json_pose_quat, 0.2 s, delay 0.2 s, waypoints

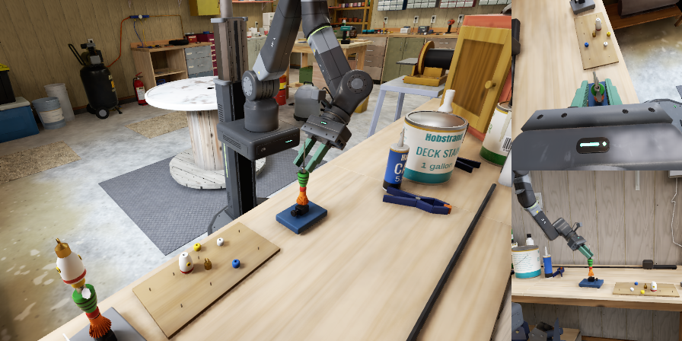R 565 -228 169, 2 -72 -69, -100 -2 0, 31. Camera 1022 -670 495, -74 48 -48, 56 82 -4
{"arm": {"position": [0.565, -0.228, 0.169], "rotation": [0.273, 0.658, -0.644, 0.279], "gripper": 0.031}}

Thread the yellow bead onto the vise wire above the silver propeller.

{"arm": {"position": [0.571, -0.184, 0.199], "rotation": [0.272, 0.658, -0.643, 0.280]}}
